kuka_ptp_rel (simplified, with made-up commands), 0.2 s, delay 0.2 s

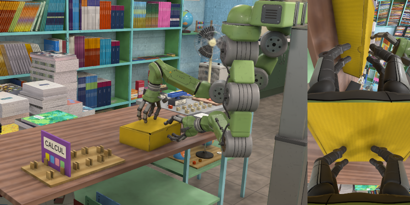R joints -19 19 33 60 131 127 66, 608 -33 102, 19 -1 -98, 6 100 0, 58, tips 19 -37 147, 18 37 147, -18 37 147, -18 -37 146. L joints -53 -28 17 105 102 64 51, 455 1 81, 93 -5 -36, 35 -2 93, 45, tips 18 33 148, 18 -27 147, -18 -28 146, -18 30 147. Torso joints 718. Base. Camera -445 1568 675, 52 -82 -25, -84 -55 4

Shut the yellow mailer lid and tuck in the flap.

R: PTP_REL {A1 0.03, A2 0.14, A3 -0.59, A4 -0.09, A5 0.51, A6 -0.78, A7 0.49}
R: GRIP(59.3)
L: PTP_REL {A1 -1.06, A2 -1.10, A3 0.99, A4 1.50, A5 0.60, A6 2.59, A7 -2.12}
L: GRIP(39.5)
L: SET_thumb({thumb_x 0.0, thumb_y -1.1, thumb_z 0.1})
